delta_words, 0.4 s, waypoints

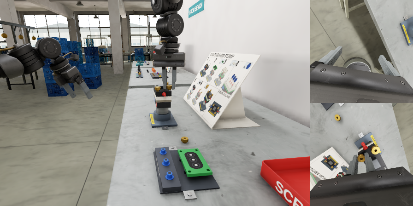R 52 141 674, 0 100 0, -97 0 23, 20. L -311 187 733, 32 91 27, 81 -11 -58, 110. Base. Camera 298, -1 29 96, 100 2 0

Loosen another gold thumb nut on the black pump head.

R down 1 away 1 ccw 57 close 20 L away 1 tipaway 0 B500500500
